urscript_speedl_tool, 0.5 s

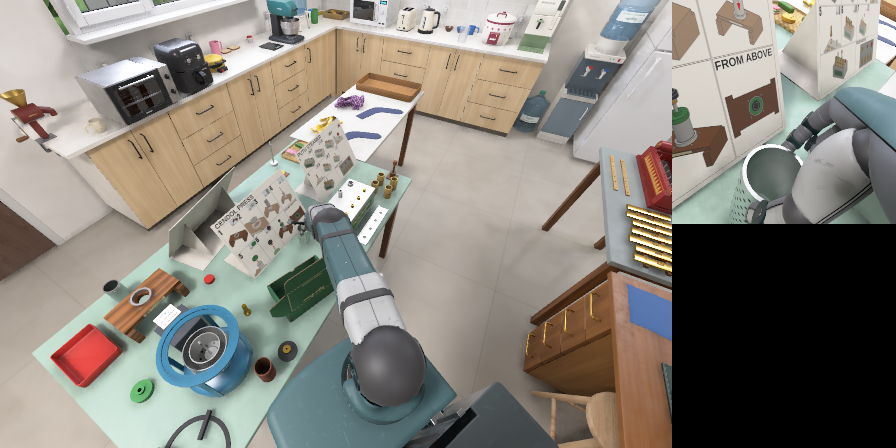R -149 962 809, -37 93 7, 18 0 98, 33, tips 15 13 124, 15 77 125, 6 44 65. Base. Camera 1063, 0 76 66, 100 0 0

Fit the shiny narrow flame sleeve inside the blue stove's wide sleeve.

speedl(in_tool([0.010, 0.000, -0.024, 0.00, 0.00, 0.00]), a=5)
rq_move(208)
set_thumb([0.000, 0.000, 0.000])
set_index([0.000, 0.000, 0.000])
set_middle([0.000, 0.002, -0.003])
set_base([0.000, 0.000, 0.000])
